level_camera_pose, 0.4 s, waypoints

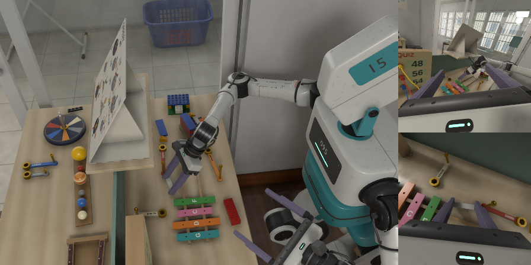R -110 1148 836, -50 85 -18, -35 0 94, 63. L 145 896 555, -71 7 70, 63 -38 68, 128. Base. Camera 1165, 0 72 69, 100 0 0
R472787459450585482465500594063 L536724389429507570563462568128 B500500500

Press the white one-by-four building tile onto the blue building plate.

R473785459451585482465500594053
